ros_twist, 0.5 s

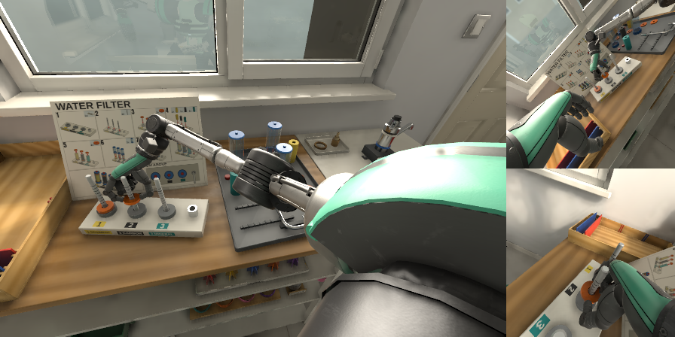R 589 -125 78, -31 21 -93, 50 86 3, 23, tips 16 21 107, 17 72 107, 6 45 64, -10 42 57, -22 41 52. L 496 154 262, -1 0 -100, -58 81 0, 50, tips 15 -14 124, 21 -79 125, 4 -79 125, -12 -80 122, -27 -82 109. Base. Head -45 37. Camera 93 -62 541, 52 -57 -64, -71 -70 5

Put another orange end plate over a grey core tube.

right_twist: {linear: {x: 0.000, y: 0.000, z: -0.058}, angular: {x: 0.00, y: 0.00, z: 0.00}}
right_gripper: {position: 0.007}
right_thumb: {thumb_x: 0.000, thumb_y: 0.000, thumb_z: 0.000}
right_index: {index_x: 0.000, index_y: 0.000, index_z: 0.000}
right_middle: {middle_x: 0.000, middle_y: 0.000, middle_z: 0.000}
right_ring: {ring_x: 0.000, ring_y: 0.000, ring_z: 0.000}
right_little: {little_x: 0.000, little_y: 0.000, little_z: 0.000}
left_twist: {linear: {x: 0.000, y: 0.000, z: 0.000}, angular: {x: 0.00, y: 0.00, z: 0.00}}
left_gripper: {position: 0.050}
left_thumb: {thumb_x: 0.000, thumb_y: 0.000, thumb_z: 0.000}
left_index: {index_x: 0.000, index_y: 0.000, index_z: 0.000}
left_middle: {middle_x: 0.000, middle_y: 0.000, middle_z: 0.000}
left_ring: {ring_x: 0.000, ring_y: 0.000, ring_z: 0.000}
left_little: {little_x: 0.000, little_y: 0.000, little_z: 0.000}
cmd_vel: {linear: {x: 0.000, y: 0.000}, angular: {z: 0.000}}
head: {pan: 0.00, tilt: 0.00}
